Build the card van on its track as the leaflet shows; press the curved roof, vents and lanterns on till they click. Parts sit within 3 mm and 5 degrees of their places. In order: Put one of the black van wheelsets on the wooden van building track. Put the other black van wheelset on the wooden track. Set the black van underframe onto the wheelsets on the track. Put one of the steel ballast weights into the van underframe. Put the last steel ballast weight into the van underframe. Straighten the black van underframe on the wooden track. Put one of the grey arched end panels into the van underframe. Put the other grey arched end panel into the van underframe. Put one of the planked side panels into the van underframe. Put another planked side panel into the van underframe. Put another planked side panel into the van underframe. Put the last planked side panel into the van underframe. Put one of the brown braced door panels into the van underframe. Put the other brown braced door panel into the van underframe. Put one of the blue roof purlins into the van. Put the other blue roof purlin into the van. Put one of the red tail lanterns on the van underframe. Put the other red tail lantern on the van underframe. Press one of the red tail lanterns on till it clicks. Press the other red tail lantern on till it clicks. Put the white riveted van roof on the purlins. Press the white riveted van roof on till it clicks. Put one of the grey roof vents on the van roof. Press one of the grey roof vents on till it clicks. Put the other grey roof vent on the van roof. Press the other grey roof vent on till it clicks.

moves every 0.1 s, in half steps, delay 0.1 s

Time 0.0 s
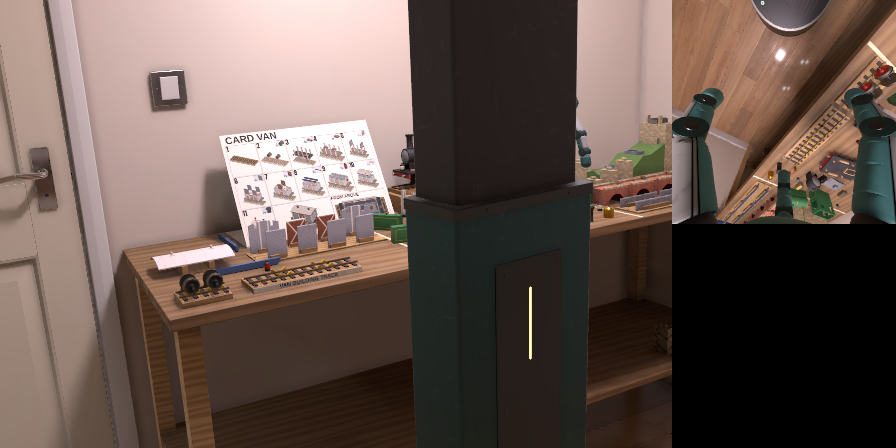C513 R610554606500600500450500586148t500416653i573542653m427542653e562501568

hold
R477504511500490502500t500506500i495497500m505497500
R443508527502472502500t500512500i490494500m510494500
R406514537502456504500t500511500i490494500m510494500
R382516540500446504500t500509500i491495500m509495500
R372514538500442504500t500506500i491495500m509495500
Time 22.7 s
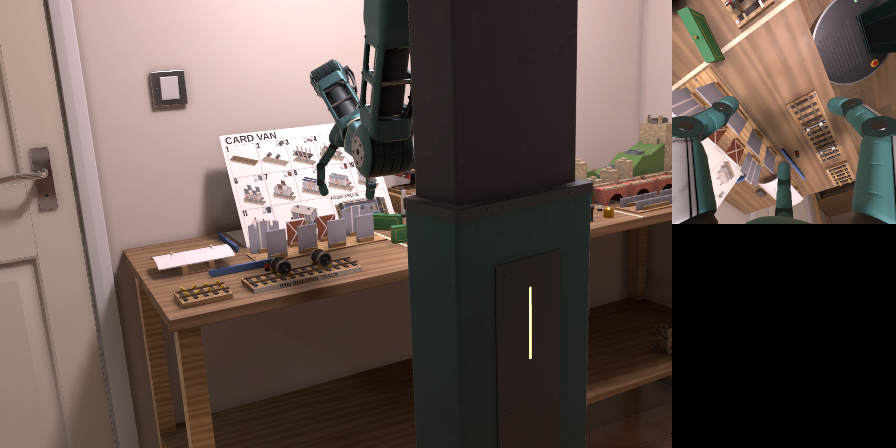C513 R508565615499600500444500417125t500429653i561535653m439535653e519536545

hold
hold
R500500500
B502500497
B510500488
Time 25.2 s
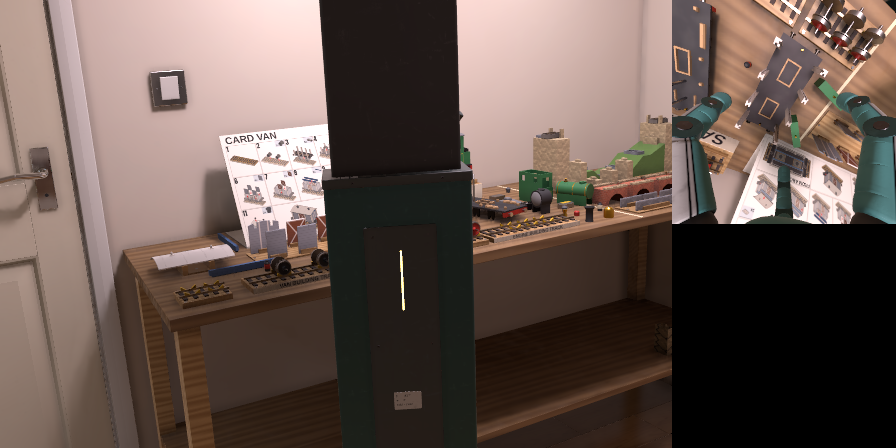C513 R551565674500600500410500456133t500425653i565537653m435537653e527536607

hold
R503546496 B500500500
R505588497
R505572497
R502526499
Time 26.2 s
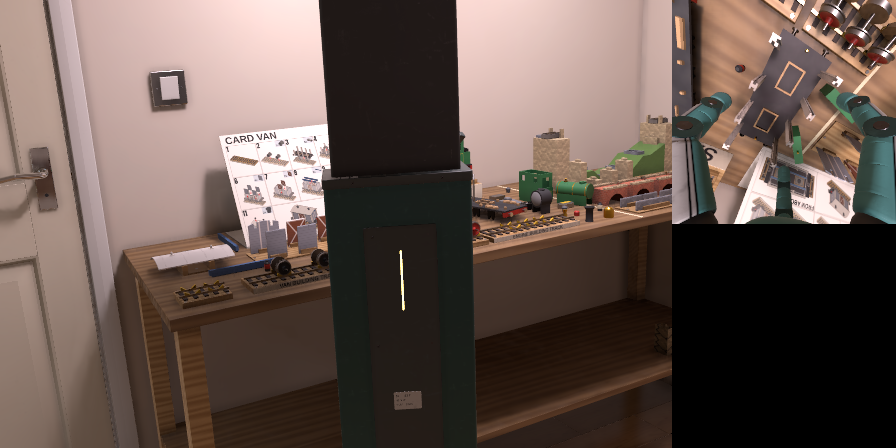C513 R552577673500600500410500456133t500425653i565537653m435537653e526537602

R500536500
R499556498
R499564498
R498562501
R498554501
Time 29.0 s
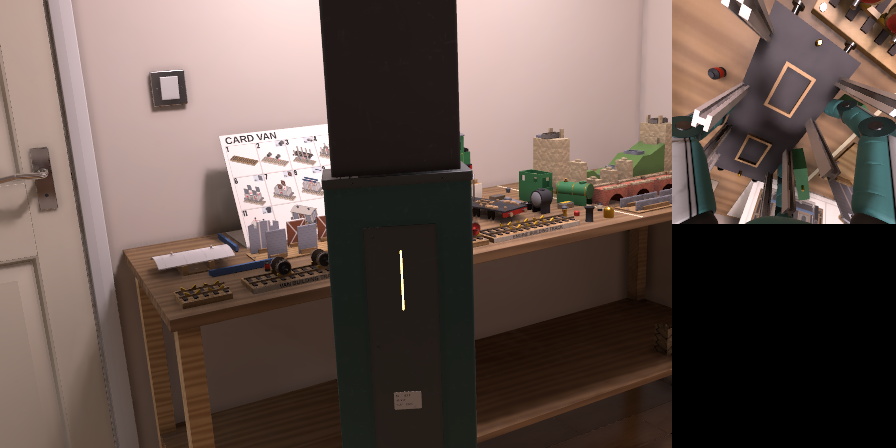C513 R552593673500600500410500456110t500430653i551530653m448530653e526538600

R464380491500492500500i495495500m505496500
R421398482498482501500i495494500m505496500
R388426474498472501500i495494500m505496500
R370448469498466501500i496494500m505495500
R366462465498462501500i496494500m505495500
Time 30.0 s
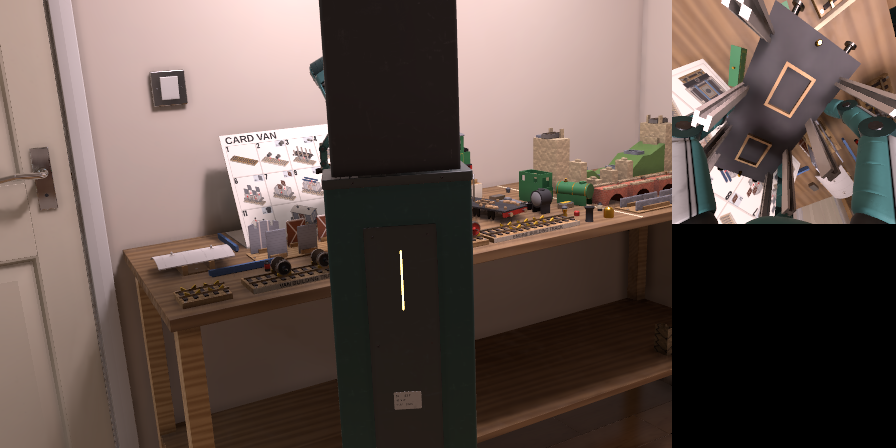C513 R501561654500600500442500418110t500430653i552530653m447530653e517539590

R402496395498452501500i496493500m503495500
R417508385499450503500i496493500m503495500
R435522376499448503500i496493500m503495500
R449532369498446501500i496493500m503495500
R466544367498444501500i496493500m503495500
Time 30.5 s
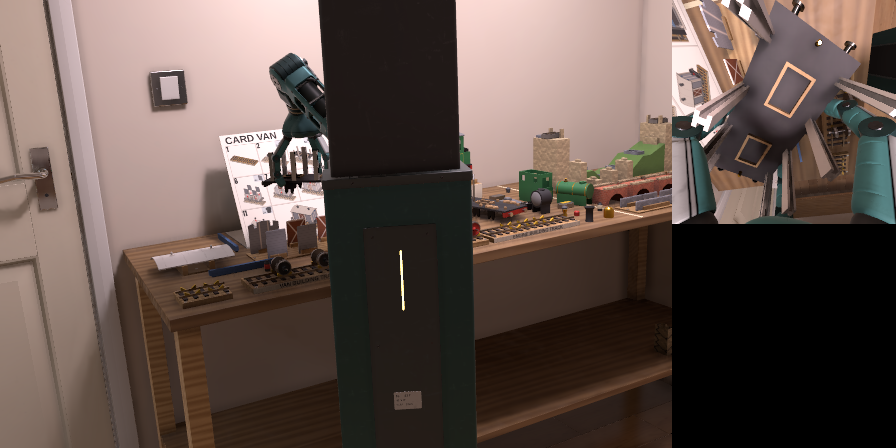C513 R479562625500600500483500401111t500430653i552530653m447531653e526540579

R485556369498444501500i496493500m503495500
R504570375498442501500i496493500m503495500
R517578379499438503500i496493500m503494500
R519578405499448503500i496493500m503494500
R511570447498470501500i496493500m503494500
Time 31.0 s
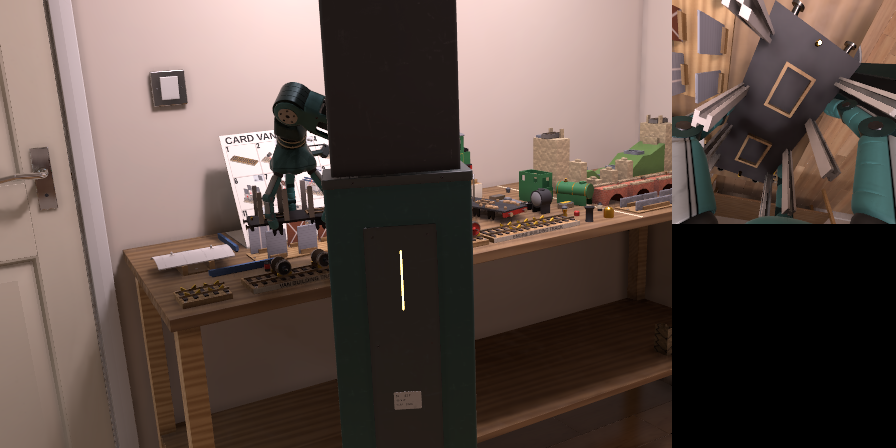C513 R478578592500600501535501406111t500430653i552530653m447531653e548536586

R503552480498488501500i496493500m503494501
Ri496493500m502494501
Ri496493500m502494500
R502500499t501510501i496493500m502494500
Rt501510501i496493500m502494500
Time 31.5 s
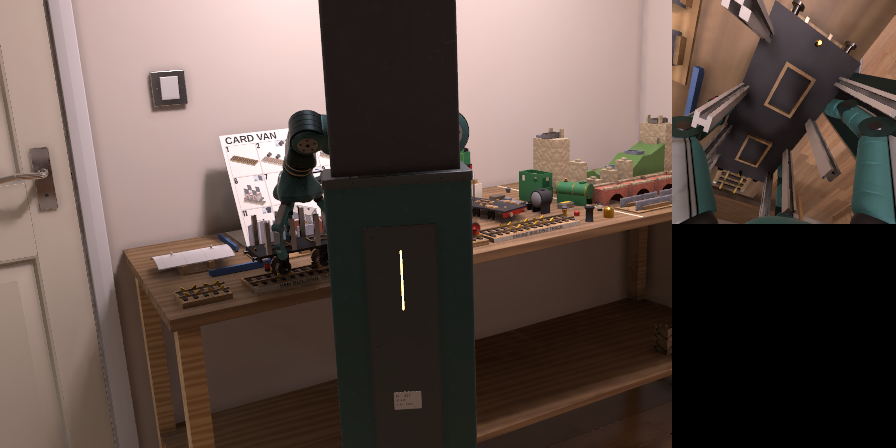C513 R479587588500600501543501410111t500430653i552530653m447531653e550535588

R501502502494500496500t501510501i496493500m502494500
R501506506485498492500t501510501i496494500m502494500
R497510508483498493500t501510501i496494500m502494500
R498512505489500496500t501510501i496494500m502494500
R500510500495500498500t501510501i496494500m502494500
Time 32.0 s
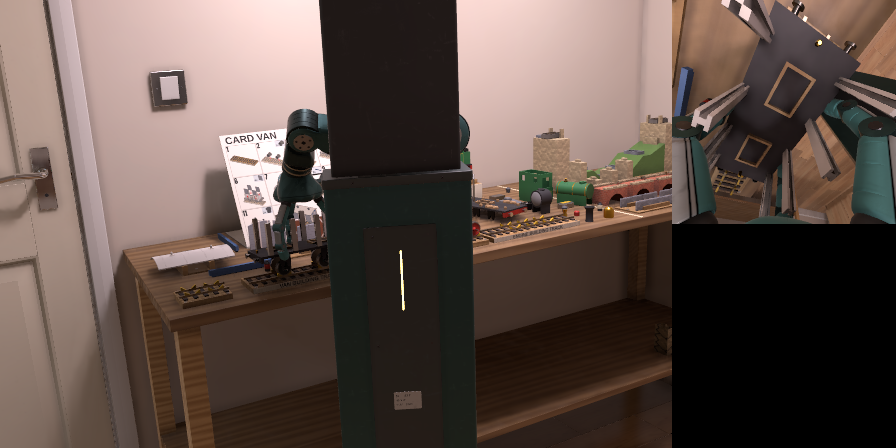C513 R479589589504600491543491410111t500430653i552530653m447531653e550536582

R503504496t501510501i496494500m502494500
R502502495504500503500t501510501i496494500m502494500
R504506494512500505500t501510501i496494500m502494500
R504508494514500506500t501510501i496494500m502494500
R503508496513500507500t501510501i496494500m502494500
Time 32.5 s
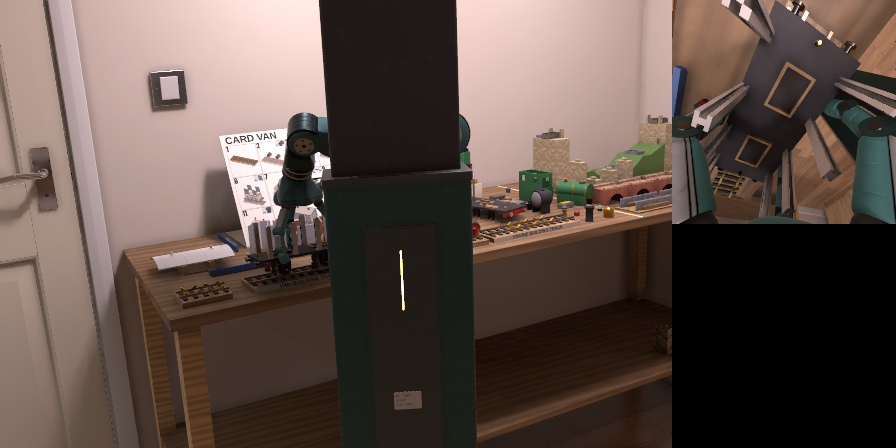C513 R479590588502600495543495410111t500430653i552530653m447531653e551535586

R502506499507500505500t501510501i496494500m502494500
Rt501510501i496494500m502494500
Rt501510501i496494500m502494500
R500502500t501510501i496494500m502494500
Rt501510501i496494500m502494500
Rt500505500i498497500m501497500
Rt500500501i500500501m500500501
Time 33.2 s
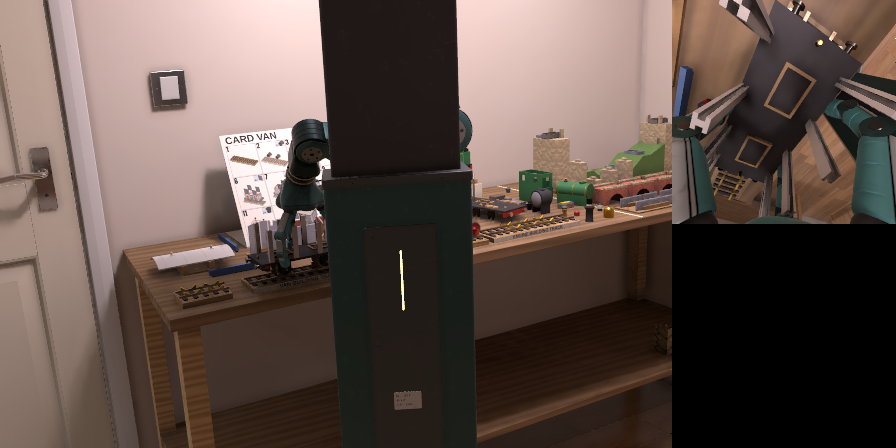C513 R480591588499600500543500410113t500429652i552530653m446531653e552535588

Rt500499500i501500500m499500500
Rt500499500i501501500m499501500
Rt500499500i502501500m498501500
Rt500498500i503502500m497502500
Rt500494500i511506500m490506500
Rt500496500m492505500
R500500500t500501500
hold
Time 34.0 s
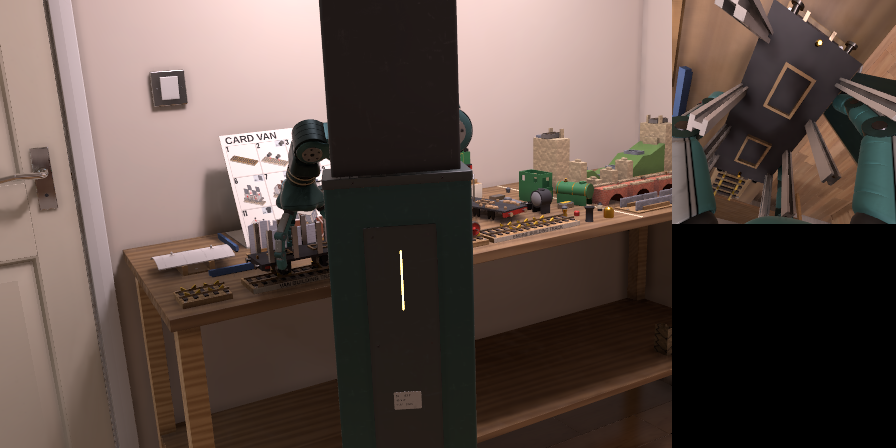C513 R480592588499600500543500410131t500425652i563537653m437536653e552535588

hold
Rt500501500
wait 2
R500492500
R500482500
R500468500
R500454500
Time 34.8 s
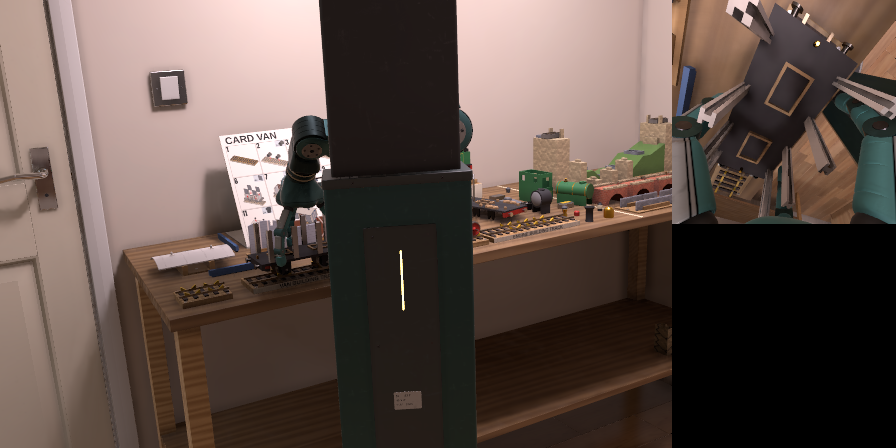C513 R480588588499600500543500410130t500426652i564537653m437537653e552535588

R500440500
R500434500
R500438500
R500448500
R500470500
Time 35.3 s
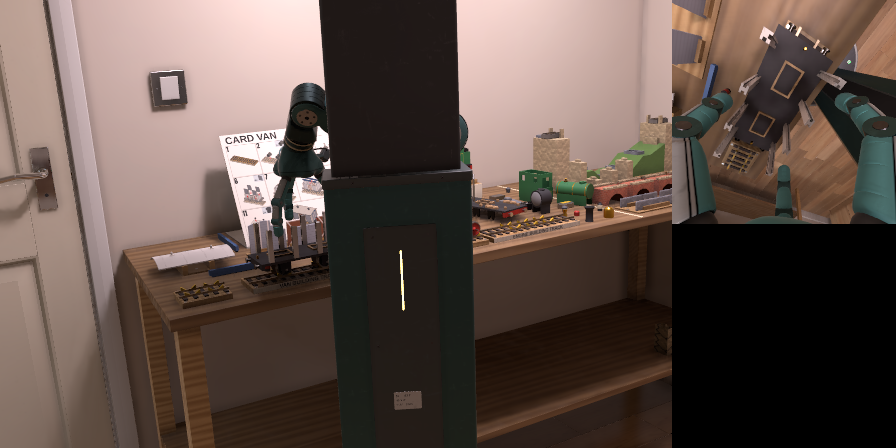C513 R480572588499600500544500410130t500426652i564537653m437537653e549536587

R500490500
hold
hold
R496488504t500506500i496498500m504498500
R486476512500502500500t500511500i491495500m509495500
R463480528500506500500t500511500i490494500m510494500
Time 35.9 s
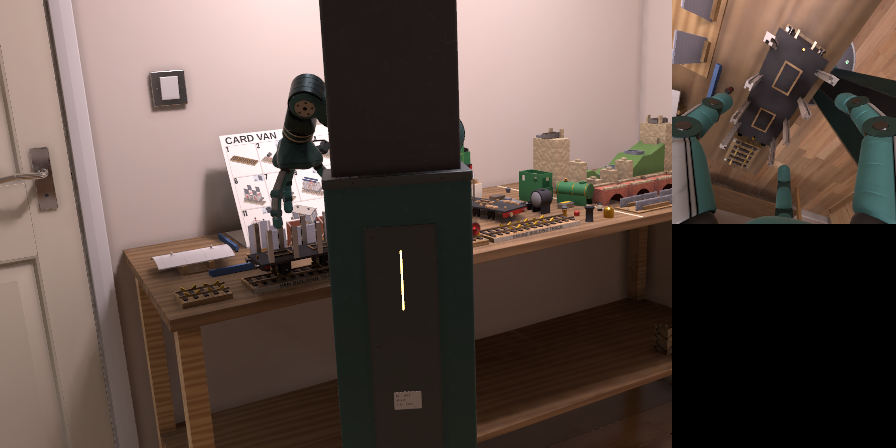C513 R479569589499600500543500410126t500430652i562536653m438536653e546537585

R441492543500510500500t500508500i490495500m510494500
R429504554500508500500t500505500i490494500m510494500
R426510558502506499500t500504500i490494500m510494500
R424512559502504499500t500505500i490494500m510494500
R424510559t500507500i490494500m510494500
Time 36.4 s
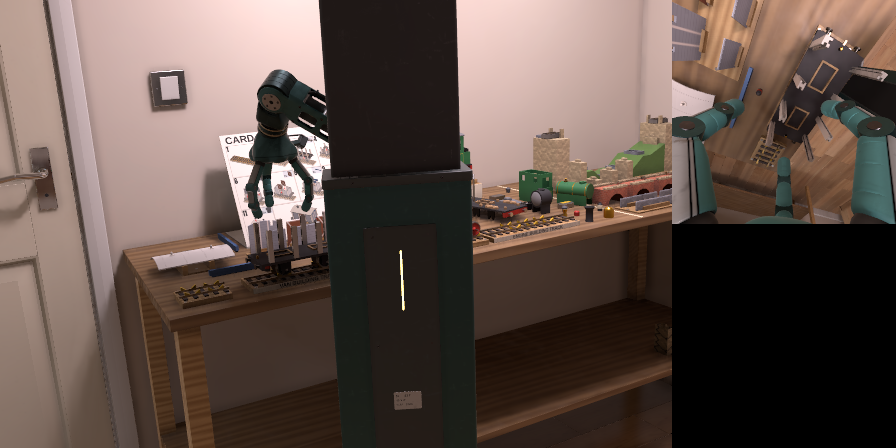C513 R463569601500600500537500407094t500441652i546527653m454527653e527540580

R425512560t500508500i490494500m510494500
R426512558t500508500i490494500m509495500
R426512558501498502500t500510500i495497500m505497500
R424512559501496502500t500512500i496498500m504498500
R424512559501496502500t500501500i498499499m502499499
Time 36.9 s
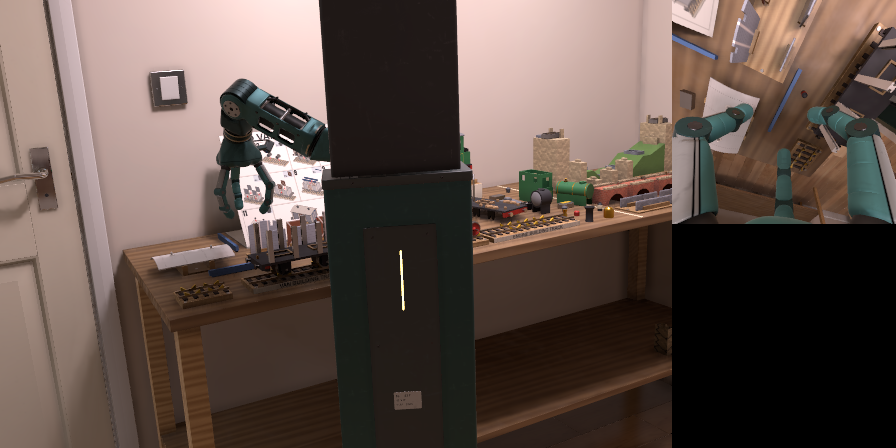C513 R443572616500600499538499407067t500454653i534520653m466520653e507538585

R426510558501496502500t500503499i493496498m507496498
R426510558503494501500t500503500i499500500m501500500
R426512558503494501500
R426512558501494502500t500504501
R426512558501494502500t500502499i497498499m503498499
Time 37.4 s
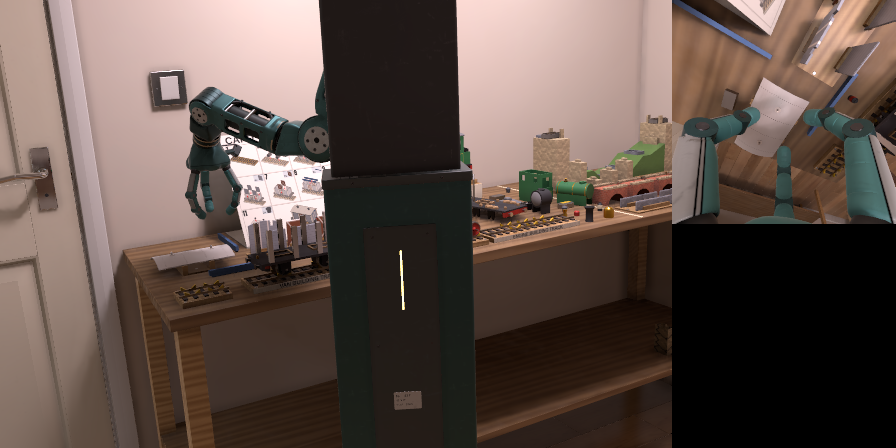C513 R423576632501600500542500409058t500461652i532518652m469518652e489532594

R424512559501492502500t500502500i501500500m499500500
R426512558501492502500t500501500
R434510551501494502500
R447508541501494502500
R469504523
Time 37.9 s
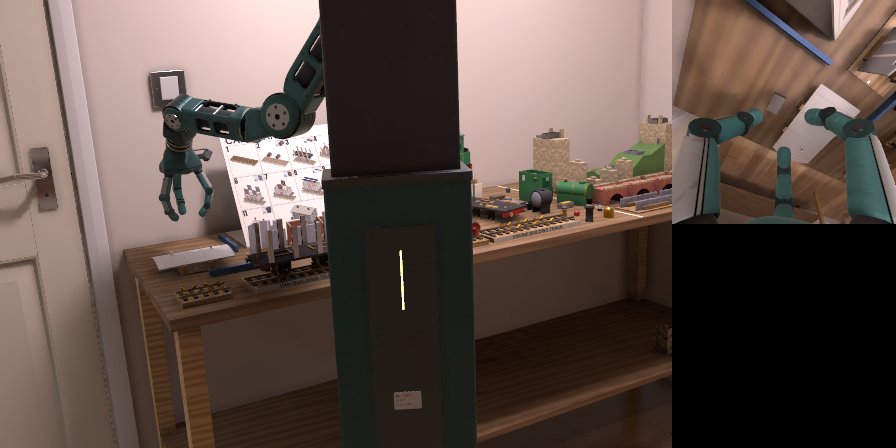C513 R405579647501600500548499412058t500463652i532519652m468518652e472519604

hold
hold
hold
hold
hold
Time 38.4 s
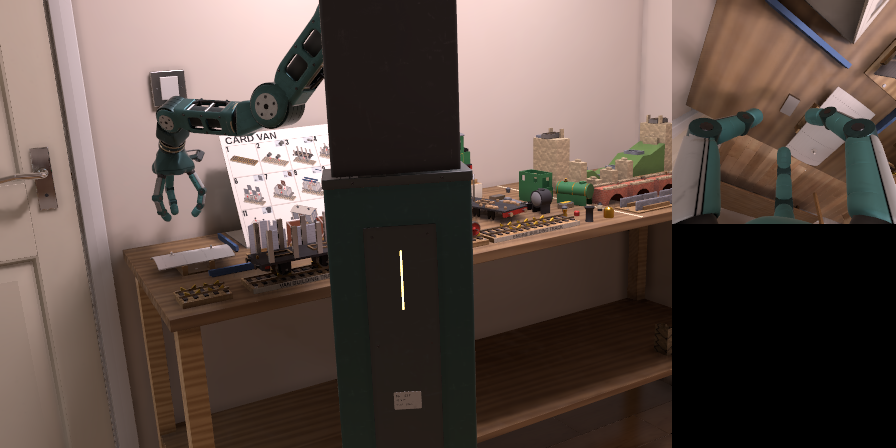C513 R402579648500600500549500413058t500463653i532519652m468518652e471518605

R500510500e500510500
R500526500e500526500
R502542499e498538501
R500552500e498540501
R500548500e498540501
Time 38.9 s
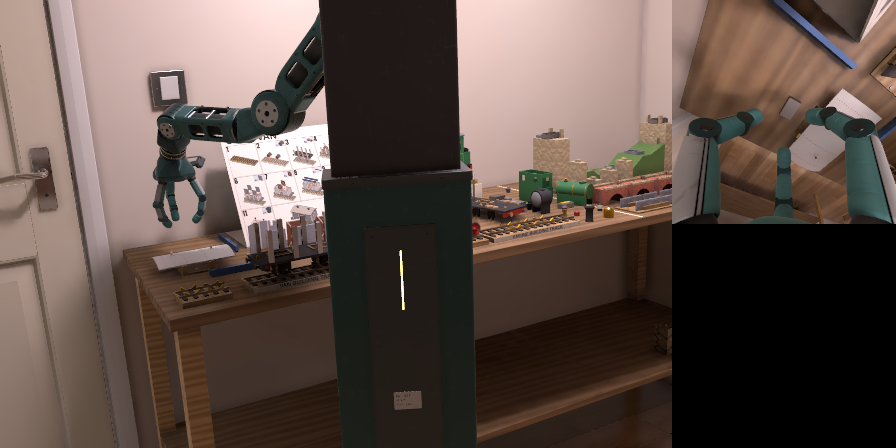C513 R402585648500600500549500413058t500463653i532519652m468518652e471524605

R500542500e500540500
R500538500e500540500
R500534500e500540500
R500522500e500538500
Re500522500
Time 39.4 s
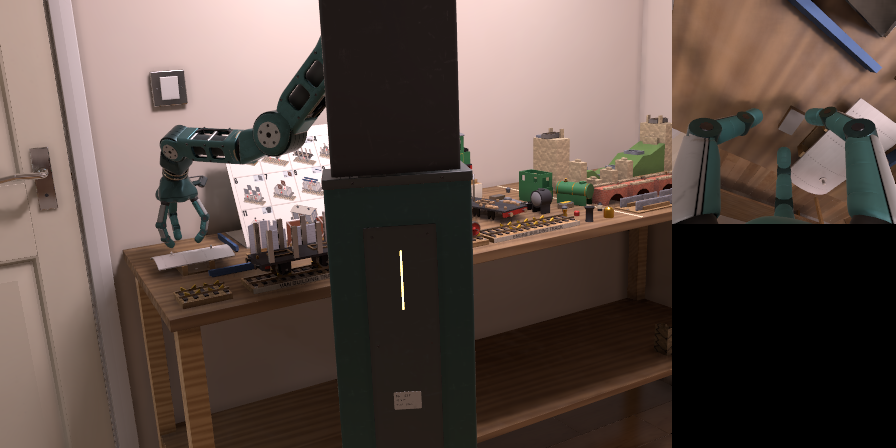C513 R402596648500600500549500413058t500463653i532519652m468518652e471535605

hold
R500500500
hold
hold
R499516503
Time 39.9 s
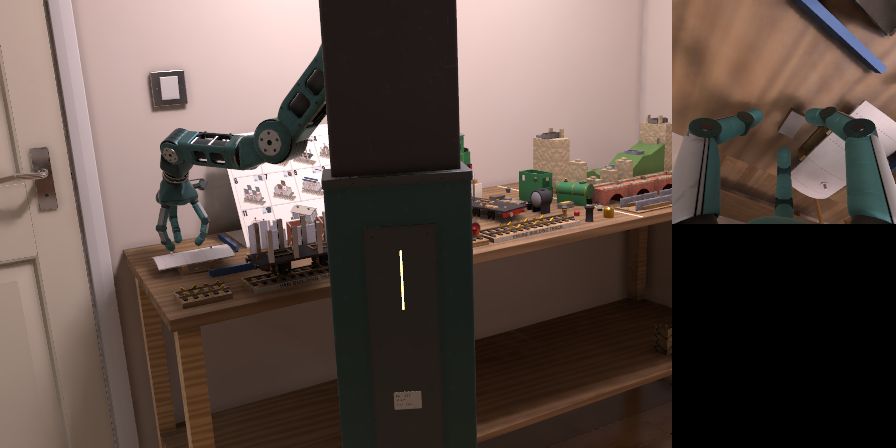C513 R402597648500600500549500413058t500463653i532519652m468518652e471535605

R498530505
R500532504
R499522503500498500500
R500512500
hold
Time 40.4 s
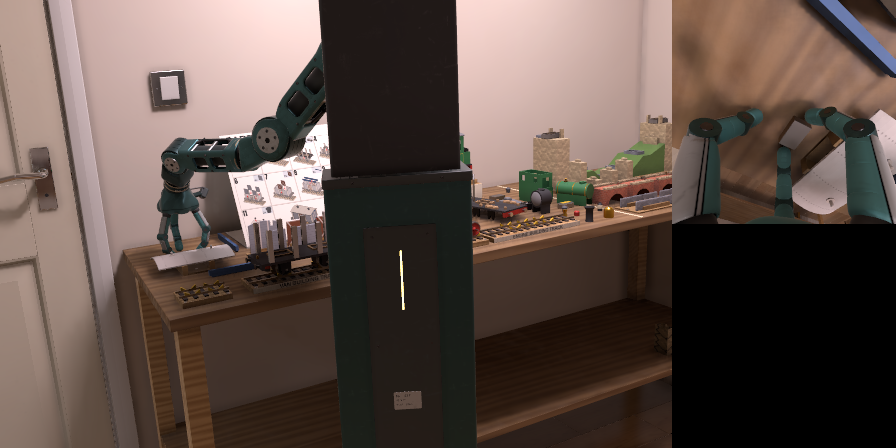C513 R402603649500600500550500413058t500463653i532519652m468518652e469534606

R502502499
hold
Rt500503500i498499500m502499500
Rt500509500i493496500m507496500
Rt500506500i495497500m505497500
Rt500504499i494496499m506496499
